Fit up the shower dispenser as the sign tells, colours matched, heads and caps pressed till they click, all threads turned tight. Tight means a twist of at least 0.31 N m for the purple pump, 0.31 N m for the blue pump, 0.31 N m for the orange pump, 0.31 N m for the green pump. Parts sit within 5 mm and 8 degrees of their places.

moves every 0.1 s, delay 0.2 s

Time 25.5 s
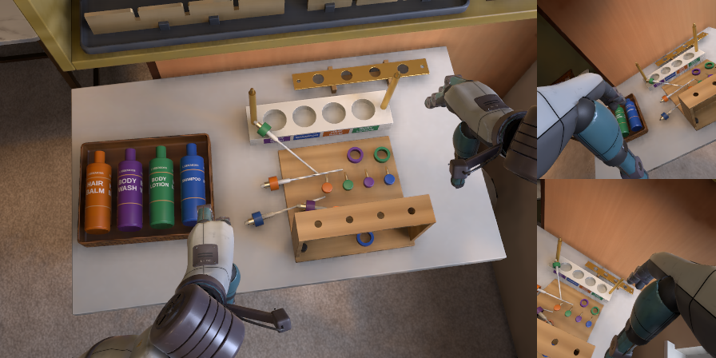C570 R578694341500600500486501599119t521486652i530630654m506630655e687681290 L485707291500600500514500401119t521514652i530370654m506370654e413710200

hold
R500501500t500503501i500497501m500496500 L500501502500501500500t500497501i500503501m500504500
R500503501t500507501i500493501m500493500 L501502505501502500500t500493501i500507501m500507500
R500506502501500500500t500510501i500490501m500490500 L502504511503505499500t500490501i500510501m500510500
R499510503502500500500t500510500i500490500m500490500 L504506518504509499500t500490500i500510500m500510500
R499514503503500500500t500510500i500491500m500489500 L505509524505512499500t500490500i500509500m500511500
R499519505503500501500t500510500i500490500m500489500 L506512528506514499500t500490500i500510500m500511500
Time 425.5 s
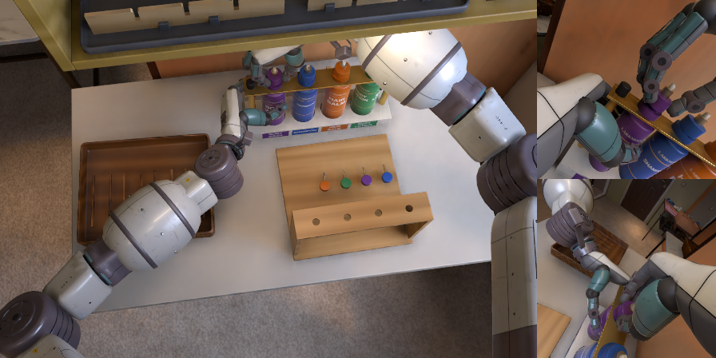C570 R507739397502600500400502506022t521536652i530577654m506581654e614699325 L505762399574541553558500418046t522478653i530412654m506411654e401736266

R500500500501539502500e525486494
R500500500501539501500
R500500500501539501500
R499501500501541501500
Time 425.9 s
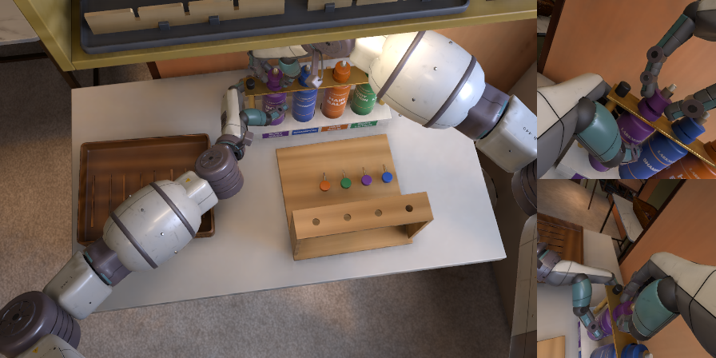C570 R507739397501600500418501557022t521536652i530577654m506581654e624694322 L505762399574541553558500418046t521478653i530413654m506411654e401736266

R499500500501542500500e492497504
R499500500500545500500
R499501501500550500500e472498509
R498501501501554500500
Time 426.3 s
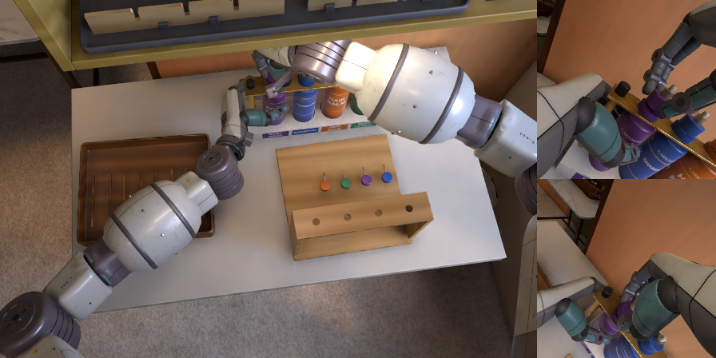C570 R506739396500600499455501589022t521536652i530578654m506581654e623693323 L505762399574541553558500418046t521479653i530413654m506411654e401737266

R498500501501556499500
R499501500501550498500e450502511 Lt505461489m501512497
R499500500501531498500
hold
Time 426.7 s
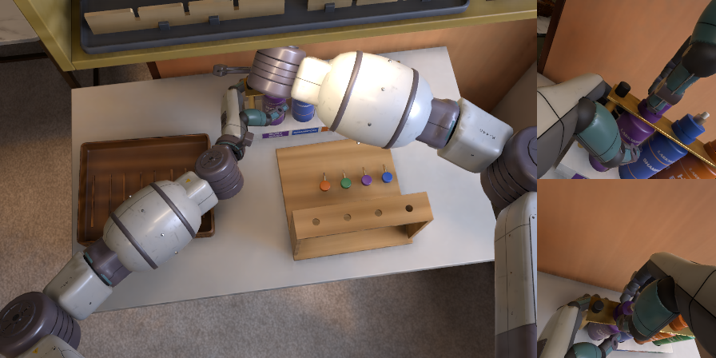C570 R506739397498600500533501594022t521536652i530578654m506581654e604694328 L505762399574541553558500418046t521479653i530413654m506411654e401736266

hold
R502500499
Rt504530489i499479492m501487495
Rt502514496i499490497m500494498
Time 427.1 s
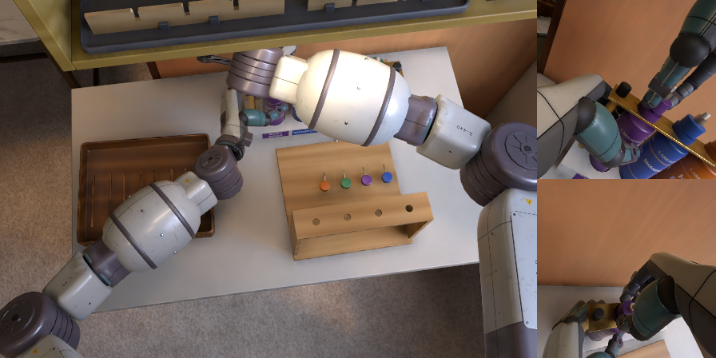C570 R506739397500600500543500590022t521536652i530578654m506581654e601694328 L505762399574541553558500418046t521478653i531413654m507411654e401736266

R500499499t499500500i499500500m499500500
Rt500499500i500501500m500501500
Lt506461490
Rt500499500i500500499m501500500
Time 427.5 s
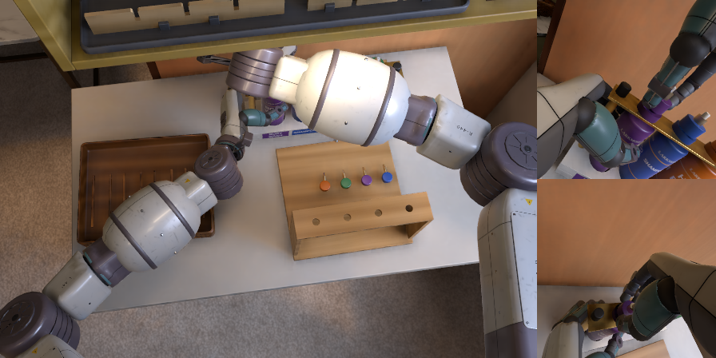C570 R505739397500600500543500591026t521535653i530580655m505582655e601694328 L505762399574541553558500418046t521478653i531413654m507411654e401736266

Rt500498500i500501500m500501500
R501500500499486500500t500494500i500505500m500505500
R502499500499466500500t500492500i499510500m500510499e535497494
R504499499500452500500i499510499
R504499499500448501500i499506500m500503500e548497488
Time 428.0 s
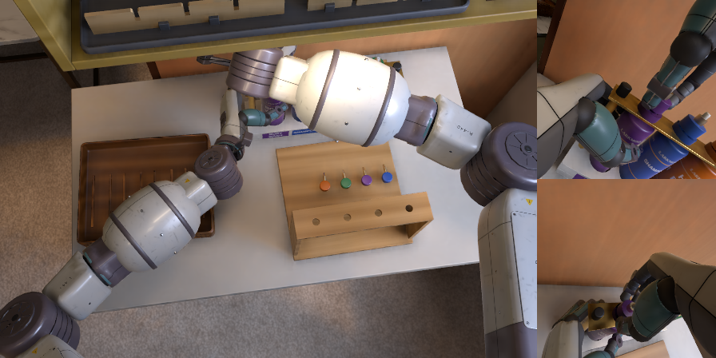C570 R505739397500600500537500593031t521532653i531583655m506585655e602694328 L504762399574541553558500419046t522478653i531413654m506411654e401736266

R503499499500450501500i500501500m500499500e540498488
R501499500500453501500m500498500e532492491
R500500500500456501500i500498500
R501500501500458502500e515498495
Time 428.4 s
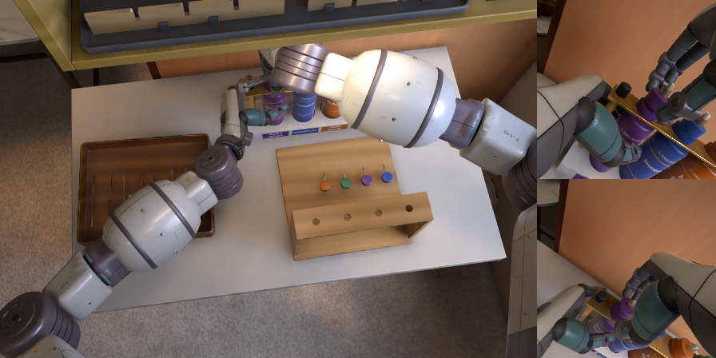C570 R506739396502600500463501593045t521526653i530592654m506592654e622692324 L504762399574541553558500419046t523478653i530413654m506412654e401736266

R502498501499460502500
R503499502499461501500
R501501501499461501500
R500501502500461501500
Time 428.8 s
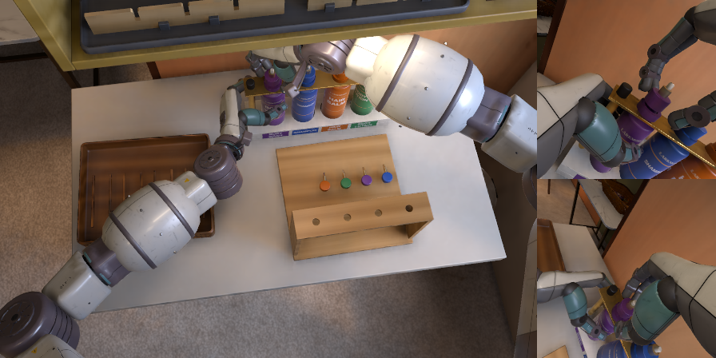C570 R507739397501600500419501558044t521526653i530590654m506591654e624691323 L504762399574541553558500419046t523478653i530413654m506412654e401736266

R500499502500460501500
R500500501499458500500
R501500501499455499500
R500500502499451499500
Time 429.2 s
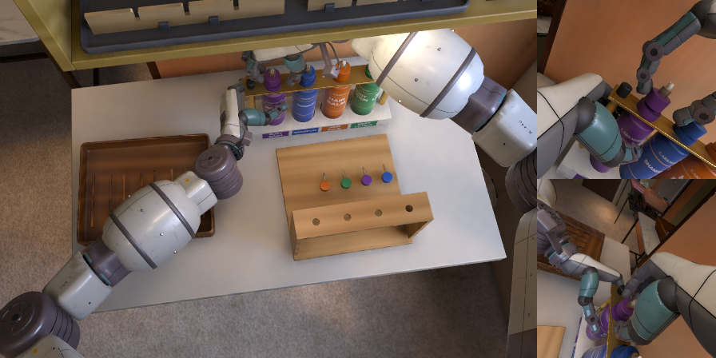C570 R507739397500600501400500507044t521526653i530590654m506591654e615696325 L504762399574541553558500419046t523478653i530413654m506412654e401736266

R499499501499459500500
R498499500499477500500
hold
hold
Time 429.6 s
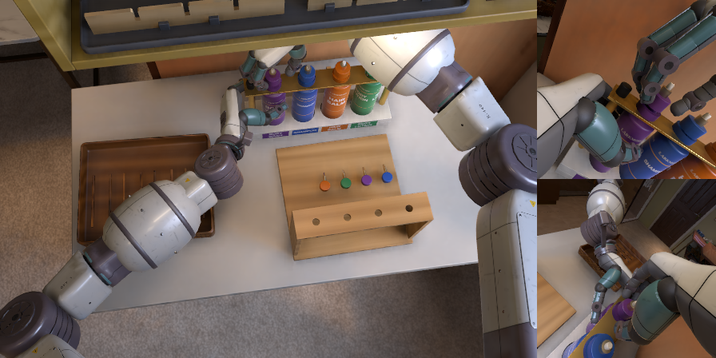C570 R507739398499600500411499454044t521526653i530590654m506591654e599695329 L504762399574541553558500419046t523478653i530413654m506412654e401736266

hold
R498500501m500499500
R496501501t500504500i500496500m500495500
hold
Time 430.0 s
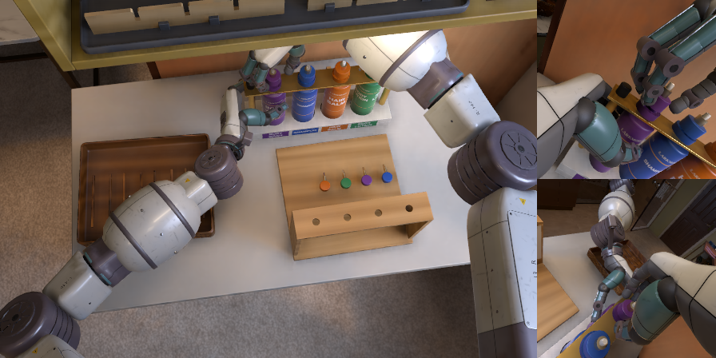C570 R507739398499600500414499448044t521526653i530590654m506591654e596694329 L504762399574541553558500419046t523478653i530413654m506412654e401736266

R499500500i500496500m500495500
Rt500503500i500496500m500495500
Ri500496500m500496500
Rt500503500i500496500m500495500
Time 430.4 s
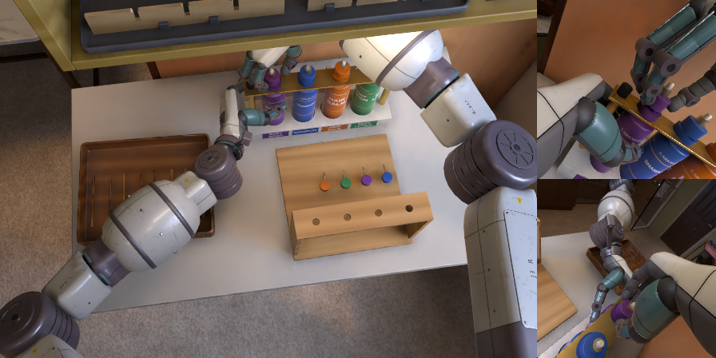C570 R506739398500600500414500448036t522529653i530586654m506586654e595694329 L504762399574541553558500419046t523478653i530413654m506412654e401736266

R500500500500503500500t500503500i500496500m500495500
R500500500500520499500t500503500i500496500m500495500
R501501499501539500500t500499500i500501500m500500499e550508491
R502501498501547501500t501513497i500493498m500497498
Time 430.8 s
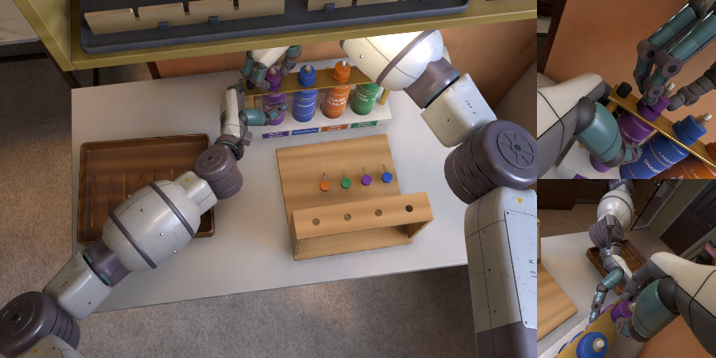C570 R506739398500600500413500451028t522532653i530581654m506580655e598695329 L504762399574541553558500419046t523478653i530413654m506412654e401736266

R502500498501546501500t503527492i500485495m500492497
R499500498500543501500t504535488i499478492m500488496e540497490
R497500499501541502500t504532488i499478492m501488495
R498501499501540502500t504533488i499477492m501486495e523498493
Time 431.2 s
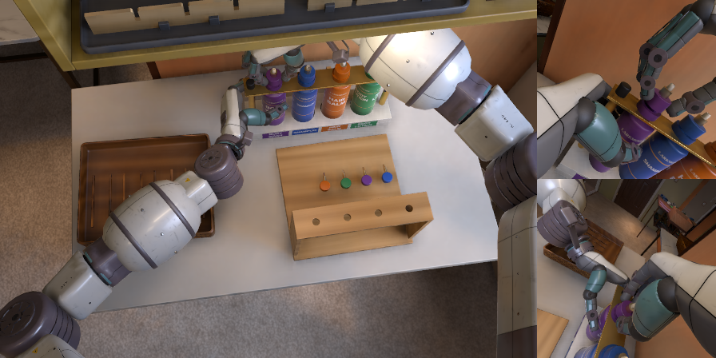C570 R507739397501600500400501504024t521535652i530580654m506580654e614696325 L505762399574541553558500418046t523478653i530413654m506412654e401736266

R499500499501539501500
R499501499500539501500 Lt504461489i499522494
R499501499501540500500
R498501500501542500500
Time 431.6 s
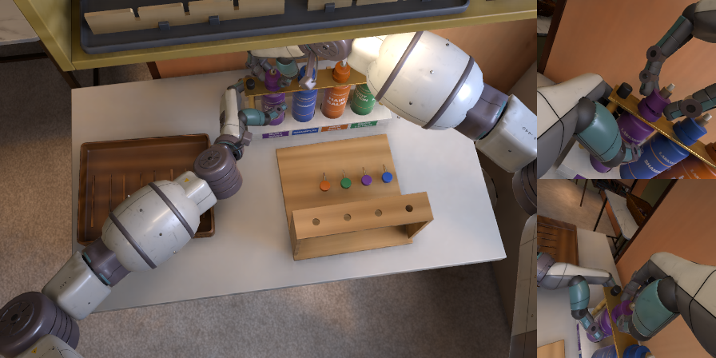C570 R506739397500600500421501562023t521536652i530579654m505579654e624694323 L504762399574541553558500419046t522479653i530413654m506412654e401736266

R497500500501545500500
R497501500500548500500e472500509
R498501500500551500500
R498501500501552499500e454499512
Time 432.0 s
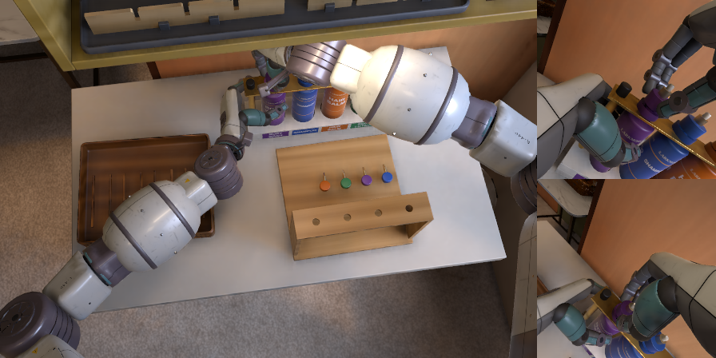C570 R505740397500600499462500592023t521536652i530579654m505579654e620694324 L504762399574541553558500419046t522478653i530413654m506411654e401736266

R498501500501550498500
R498500500500535498500
hold
hold
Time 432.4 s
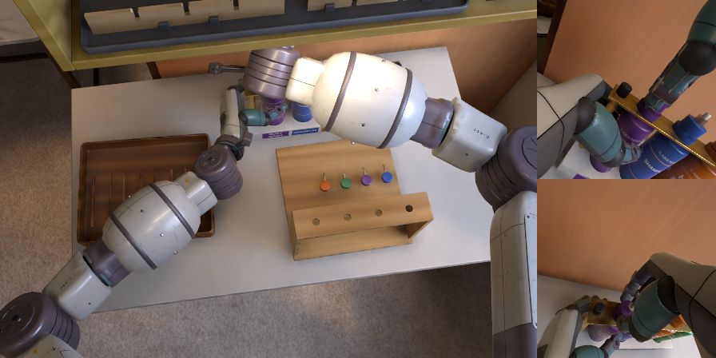C570 R505740397499600500530500595023t521536652i530579654m505579654e605695328 L504762399574541553558500419046t522478653i530413654m506411654e401737266

L501500500500500500500
hold
hold
Rt503519494i499487496m501493497
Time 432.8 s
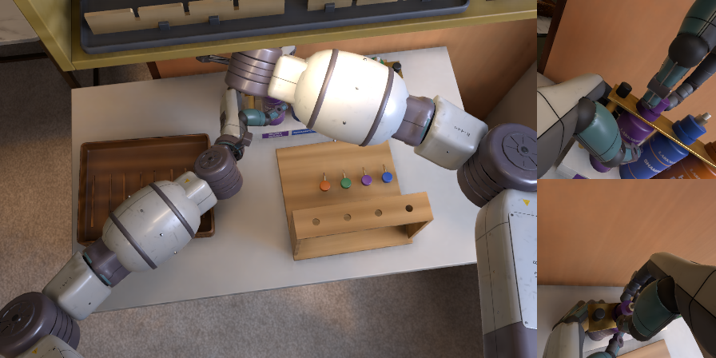C570 R505740397500600500543500590023t521536652i530579654m505579654e600695328 L504762399574541553558500419046t522478653i530413654m506411654e401737265

R500499500t500502500i500499500m500499500
Rt500499500i500501500m500501500
hold
Rt500500499i500500499m500501500
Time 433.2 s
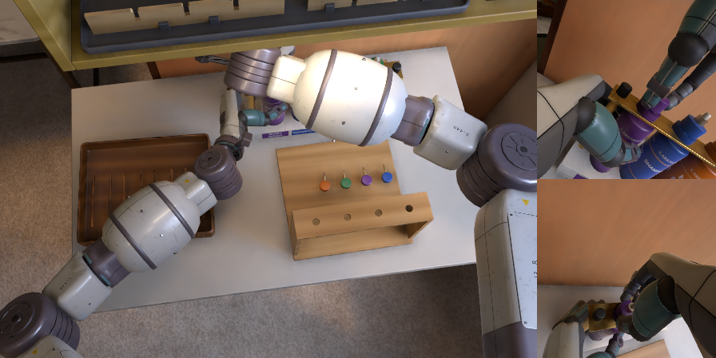C570 R505739397500600500543500590026t521534653i530580655m505580654e600695329 L504762399574541553558500419046t522478653i530413654m506411654e401737265

R500500499500497500500i500500499
R500500499500480500500t500496500i500504500m500504500e522496497
R501499499500461500500t500493500i500509500m500510499
R503499499500450501500t500493501i500510501m501511500
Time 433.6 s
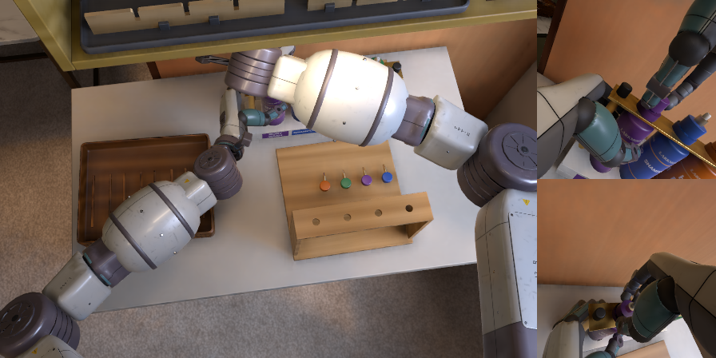C570 R505740397500600500539500592028t521533652i530583654m505581655e600695328 L504762399574541553558500419046t522478653i530413654m506411654e401737265

R503500499500448501500i500506500m501507500e546499488
R503500500500451501500i499500500m501501500
R501499501500454501500i500498500e529490492
R501500501500457501500
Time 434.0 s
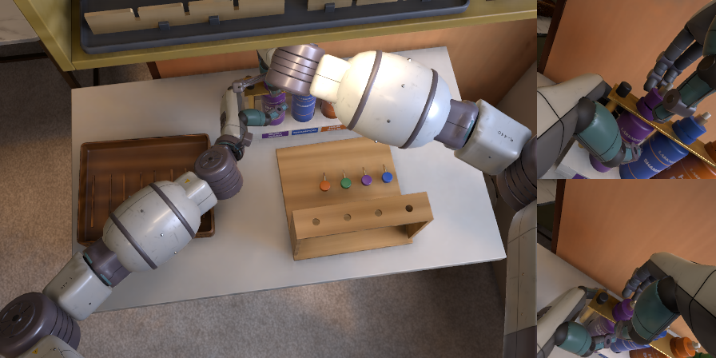C570 R505739397502600500466501594046t521526653i530592654m506592654e619693324 L504762399574541553558500419046t523478653i530412654m506411654e401737266

R502498501500460502500
R502500501499461502500
R503500502499461501500
R501500502499461500500
